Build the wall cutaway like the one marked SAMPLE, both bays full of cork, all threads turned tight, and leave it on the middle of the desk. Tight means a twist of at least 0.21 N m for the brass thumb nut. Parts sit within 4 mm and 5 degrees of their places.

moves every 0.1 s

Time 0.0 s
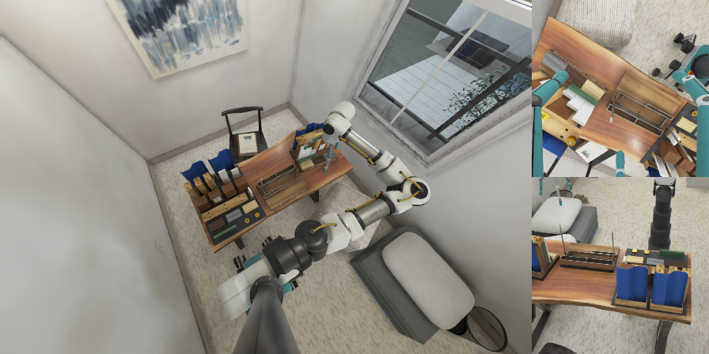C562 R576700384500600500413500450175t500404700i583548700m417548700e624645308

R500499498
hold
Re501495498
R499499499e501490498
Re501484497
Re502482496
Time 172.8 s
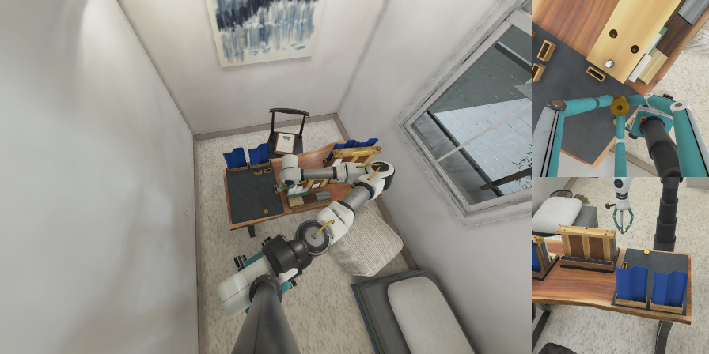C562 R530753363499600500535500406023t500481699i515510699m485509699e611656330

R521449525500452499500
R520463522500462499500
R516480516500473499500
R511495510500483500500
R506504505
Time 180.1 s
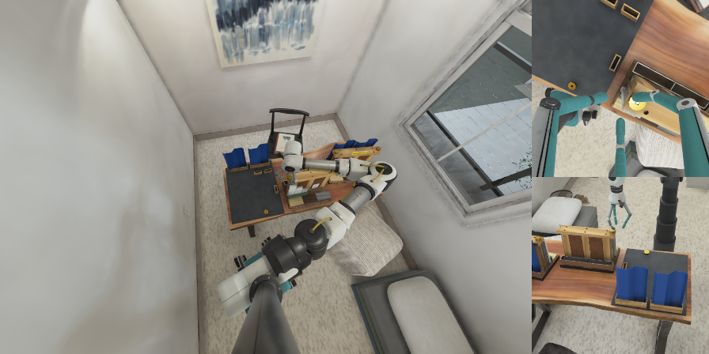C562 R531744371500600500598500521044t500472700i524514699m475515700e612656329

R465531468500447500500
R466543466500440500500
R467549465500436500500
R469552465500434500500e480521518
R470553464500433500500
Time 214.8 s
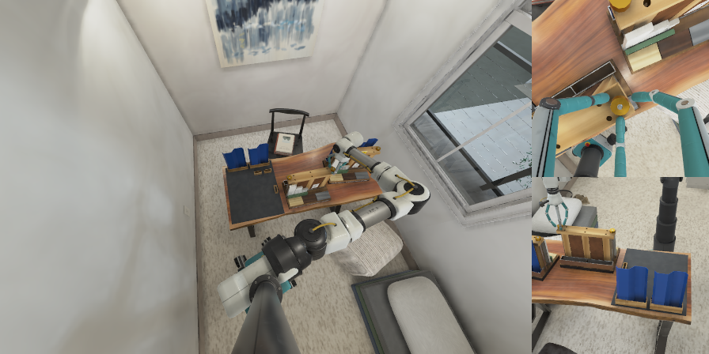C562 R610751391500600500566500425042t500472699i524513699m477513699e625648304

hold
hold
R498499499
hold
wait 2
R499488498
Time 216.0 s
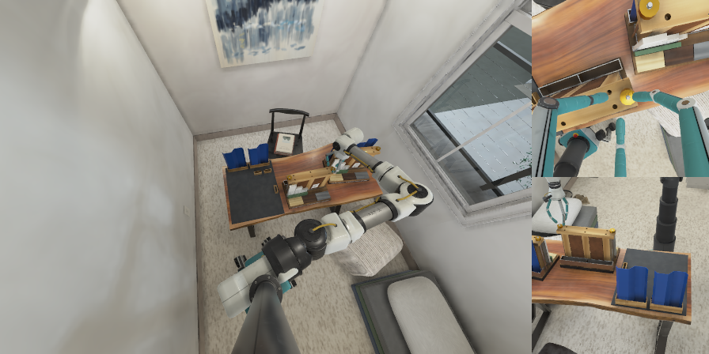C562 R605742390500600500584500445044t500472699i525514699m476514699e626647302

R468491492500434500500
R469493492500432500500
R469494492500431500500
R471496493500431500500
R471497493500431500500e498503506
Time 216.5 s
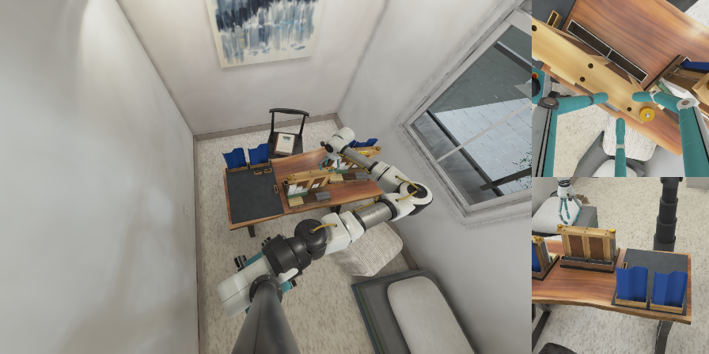C562 R592739388501600500593499538044t500472699i525514699m476514699e626647303

R472497493500431500500e498506506
R472497493499431500500
R473497493499430500500
R474497494499430500500
R474497494500431500500
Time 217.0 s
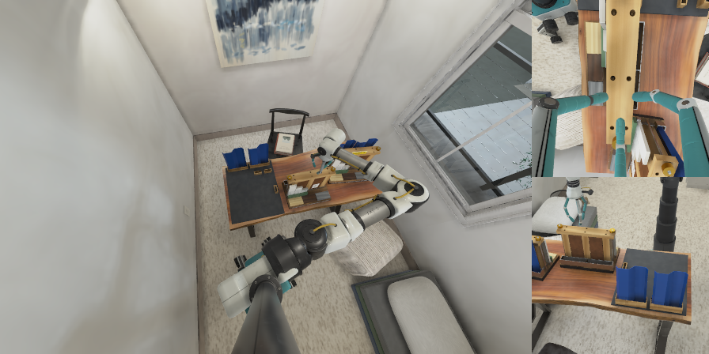C562 R581739385500600500518500598044t500472699i525514699m476514699e625648306

R474498494500431500500
R474498493500431500500
R474498493500431500500
R474498493500431500500e496506510
R474499493500431500500
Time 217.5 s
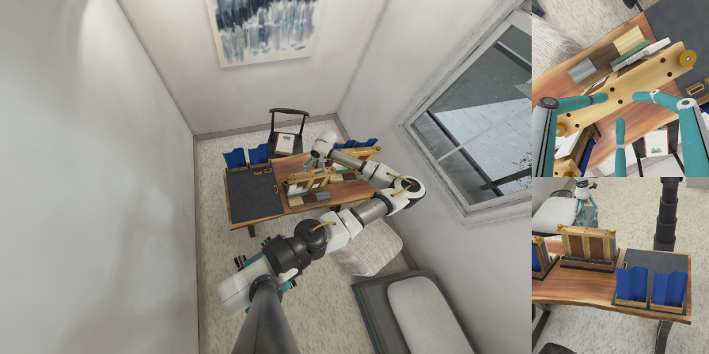C562 R571738383500600500427500569044t500472699i525514699m476514699e623648309

R473498493500430500500
R474498493500431500500
R473498493500431500500
R473499493500431500500
R473499493500431500500
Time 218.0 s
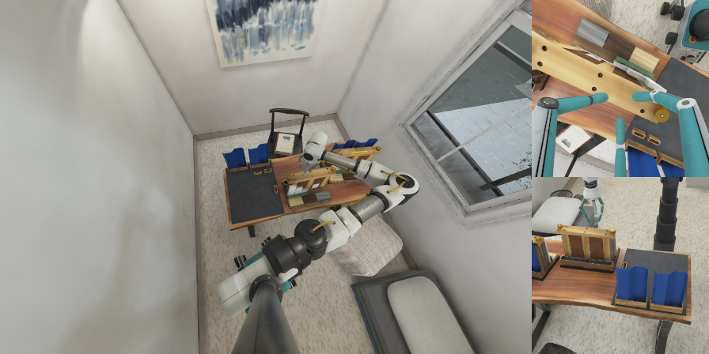C562 R560738381500600500403500476044t500472699i525514699m476514699e621650314

R472499493500431500500
R471500493500431500500
R470501493500431500500
R469502492500431500500
R469504492500431500500
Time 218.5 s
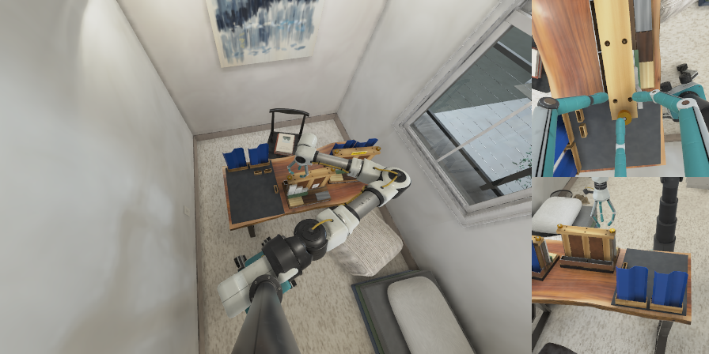C562 R548739379500600500468500405044t500472699i525514699m476514699e617652320

R469508492500434500500
R474512493501448500500
R480515494501466500500
R489512496500483500500
R495506497
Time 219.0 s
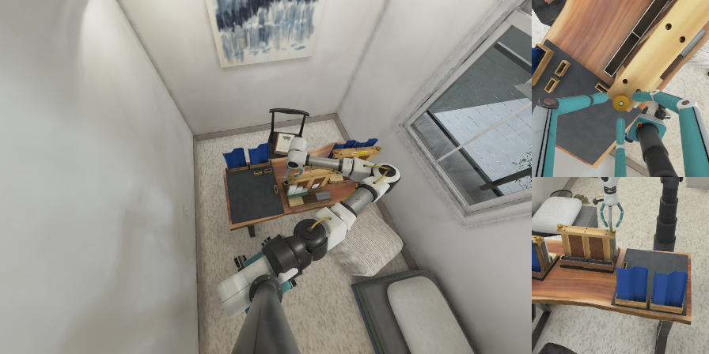C562 R538744377500600500535500406044t500472699i525514699m476514699e614656327

hold
hold
hold
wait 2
R499502498501481500500
R499505497501463500500t500501500i498499500m502499500
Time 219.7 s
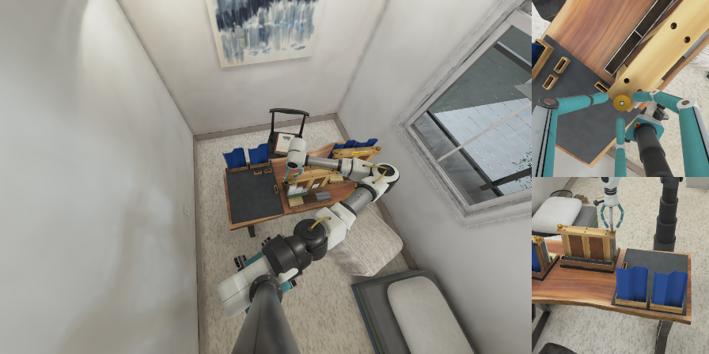C562 R538745377500600500540500408044t500472699i525514699m476514699e613656327

R500511497500447500500t500507500i493496500m507496500
R500513498500446500500t500511500i490495500m510494500
R500511499500460500500t500502500i499500500m500499500
Rt500503499i494497498m505497498
Rt500506498i488493496m511494496
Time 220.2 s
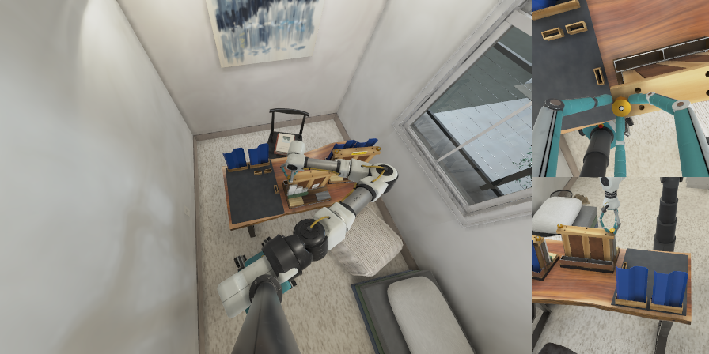C562 R538749377500600500586500449029t500479699i518510699m481510699e613657327

Rt500514496i482489494m519490494
hold
Ri484492494
R499499498500513500500
R499499498500536500500
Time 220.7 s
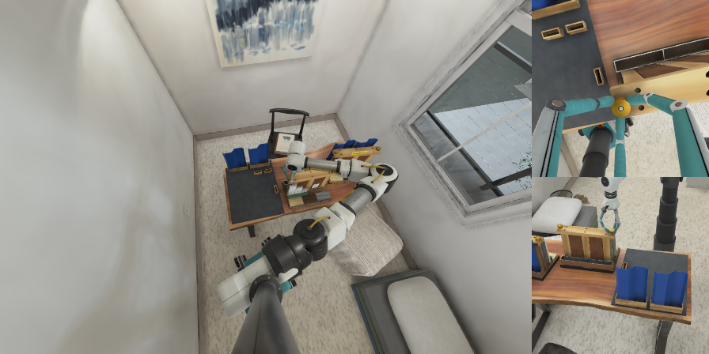C562 R538750377500600500583500444023t500483698i516508698m484510699e613657327

R499499498500558500500i483492494
R499499499500571500500
R499499499500576500500i482495494m515489494
R499499499500577500500
R499499498500577500500
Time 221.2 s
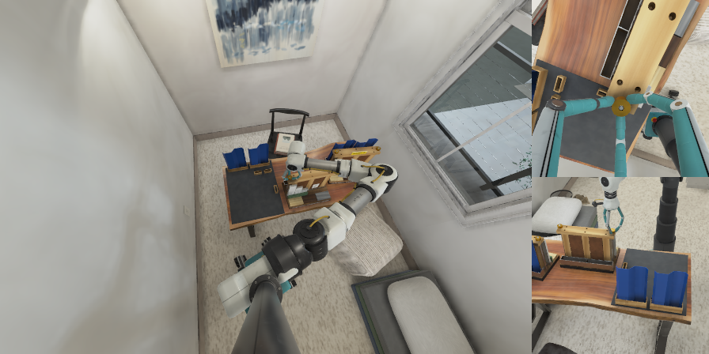C562 R538750377500600500497500400023t500483698i517507699m484510698e613657327

R498499498500577500500
R498499498501577500500i481495494
R498499499501577500500
R498499499500577500500
R497499499500577501500
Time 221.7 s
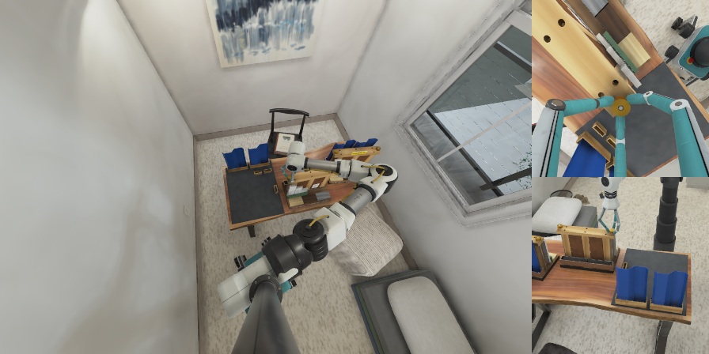C562 R538750377500600500409500458023t500483698i517507699m484509698e613657327

R497499499500577501500i480496494
R497499499501577500500
R498499500500577500500
R498499500500577500500
R498499500500577501500
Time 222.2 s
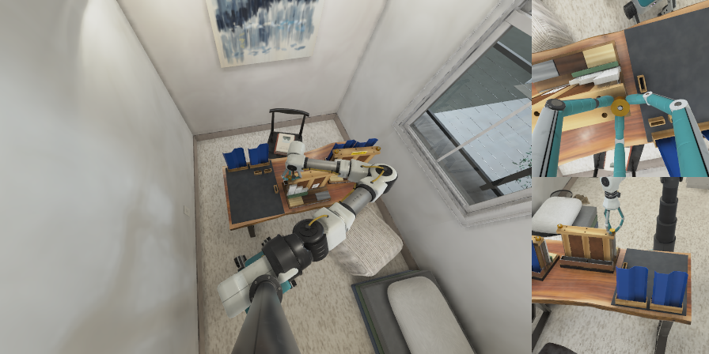C562 R538750376500600500422501563023t500482698i516507698m484508698e613658327

R498499500501577501500i481498494
R499499500501577500500
R499499500501577500500
R499499500500577500500
R499499500500577500500i483496494m518492494
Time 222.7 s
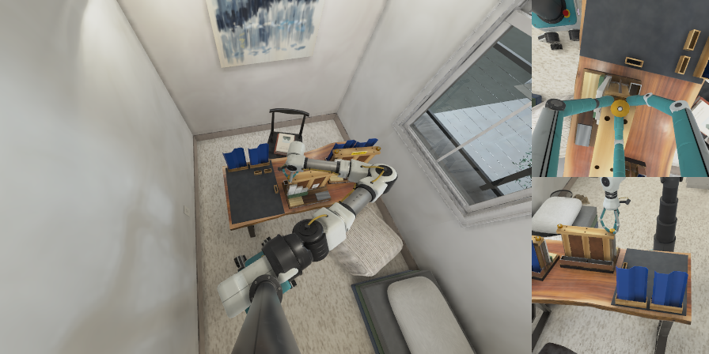C562 R538750376500600500521500598023t500482698i514509698m482507699e613658327

R500499500500577501500
R500499500501577500500
R500499499501577500500i484495495m519493494
R500499499500577500500
R500499499500566500500t500505499i492497498m509496498
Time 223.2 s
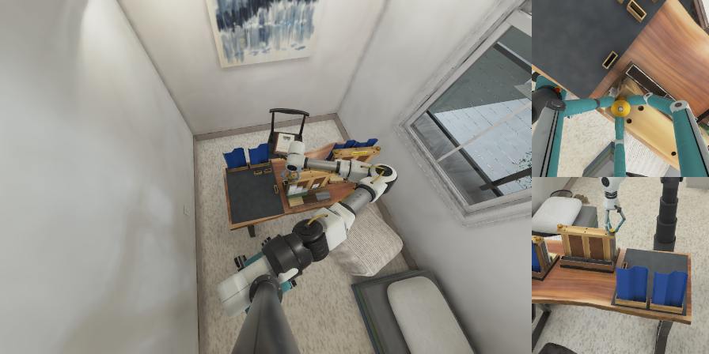C562 R538750377500600500597500526023t500483698i515509699m483509699e613658327

R500499499500546500500t500499500i499500500m500499500
R500499499501525500500t500498500i500501500m499499500
R499499498501511500500t500498500i501501500m498500500
R499499498t500498500i501502500
R499499498500501500500t500497500i502502499m498500499
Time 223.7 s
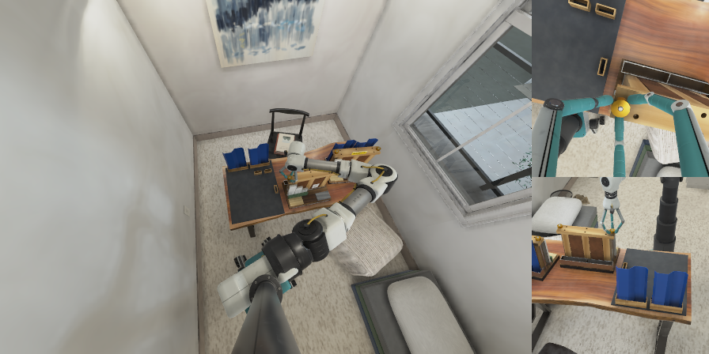C562 R538750377500600501600500494029t500480698i517510699m480509699e613658327

Rt500494501i506504500m496503500
Rt500494501i506504500m496504500
Rt500495501i505503501
R499498498500485500500
R499498498500463500500
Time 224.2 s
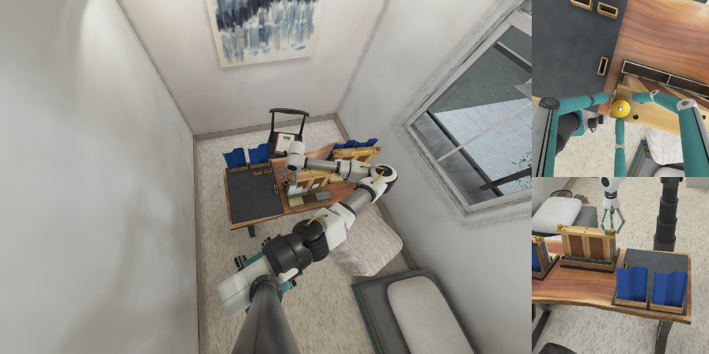C562 R538750377500600500600500502043t500472699i524514699m476513699e613658327

R499499498500443500500i501500500m500501500
R500499499500432500500
R500499499500429500500
R500498499500428500500
R499498498500428500500
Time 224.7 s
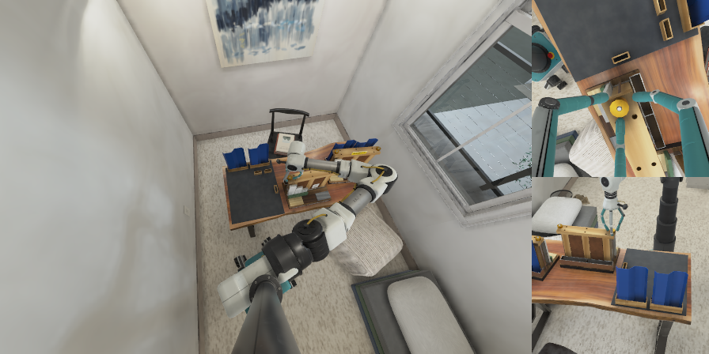C562 R538750377500600500556500583043t500472699i524514699m476514699e613658327

R499499498500428500500
R499499498500427500500
R499499499500427500500
R500498499501427500500
R500498499501428500500
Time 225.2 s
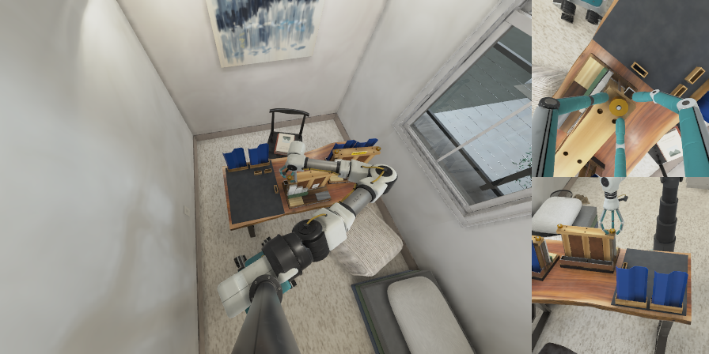C562 R538750377499600500456500590043t500472699i524514699m476514699e613658327

R500498498501428499500
R499499498500428499500
R499499498500428499500
R499499499500428500500
R499499498500428500500
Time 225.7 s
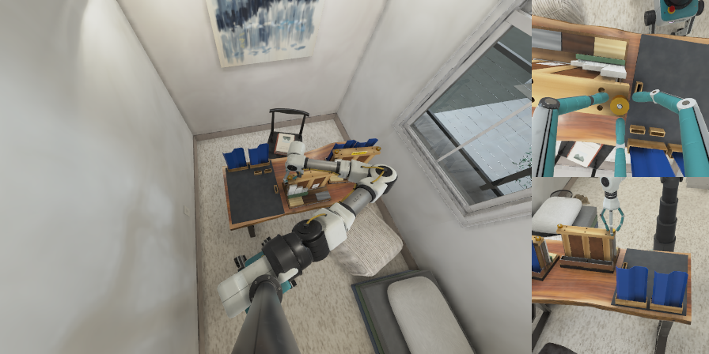C562 R538750376500600500400500508043t500472699i524514699m476514699e613658327

R500499498500427500500
R499499498500427499500
R499498499500427499500
R499498499500428500500
R500499499500428500500
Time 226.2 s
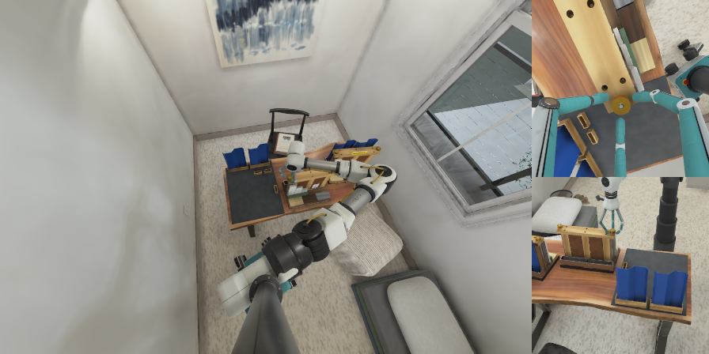C562 R538750376500600500443500418043t500472699i524514699m476514699e613659327

R500499498500428500500
R500499498501428500500
R499498498501428500500
R499498499500428500500
R499498499500427500500t500505500i495497500m505497500
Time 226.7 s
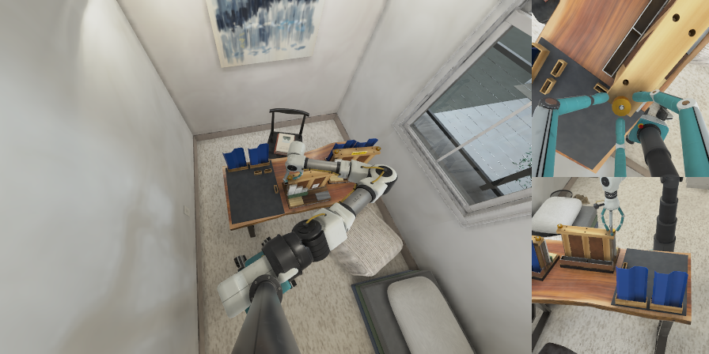C562 R538750377500600500542500409043t500472699i524514699m476514699e613658327

R499499499500428500500t500511500i490494500m509495500
R499499498500442500500t500501500i499499500m501500500
R500499498500465500500t500505499i493496498m507496498
Rt500510497i487493496m513492496
Rt500515496i482490494m518490494
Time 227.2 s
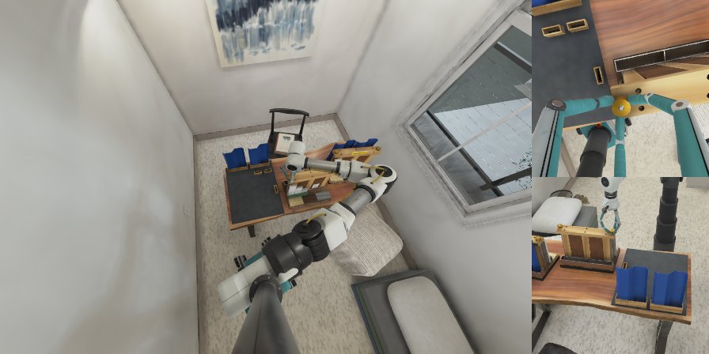C562 R538750376500600500587500450024t500483698i516509699m483509698e613659327

R499499499501499500500
hold
hold
R500498499500500500500i484490494m517492494
hold
hold
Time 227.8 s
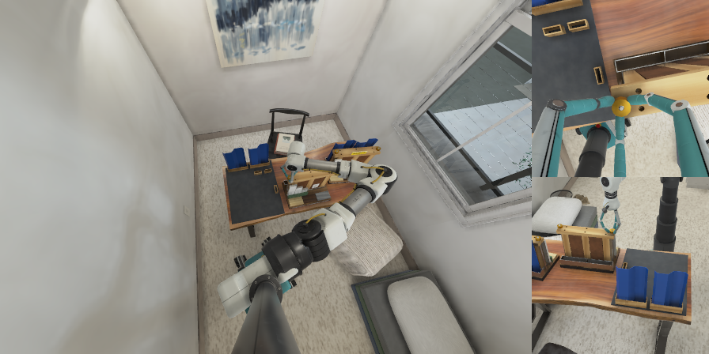C562 R538750376500600500587500451023t500483698i516509698m483509698e613659327

R499499499500525500500
R499499499500549500500
R499499499500569500500
R499499499500575500500
R499499499500577500500i483492494
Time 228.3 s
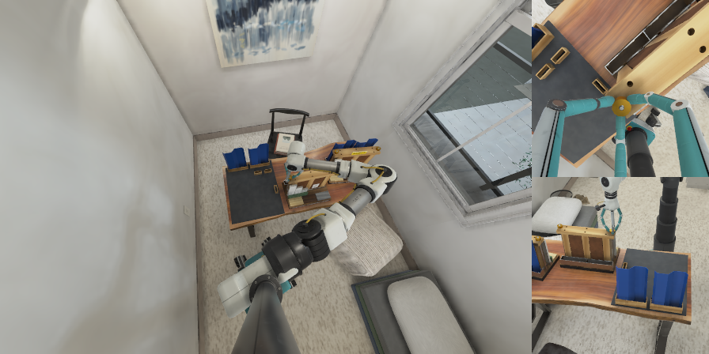C562 R538750377500600500540500408023t500483698i517508699m485510698e613659327

R499499498500577500500
R499499498500577500500
R499499498500577500500t500507498i485495495m512493496
R499499498500577500500t500509497i483494494m513492495
R499498498500577500500t500510497i481494494m514492495
